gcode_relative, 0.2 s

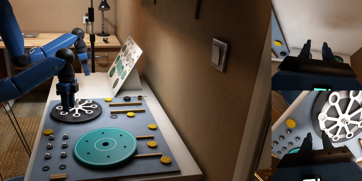R 383 -40 874, 0 1 -100, 43 90 1, 34. L 464 386 885, 20 0 -98, 0 100 0, 40. Base. Camera 474 -1076 1388, 18 90 -39, 98 -18 4

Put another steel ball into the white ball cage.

T1 G91 G1 X-21.4 Y-39.5 Z-2.4 A-0.5 B0.3 C-6.1 S34.1
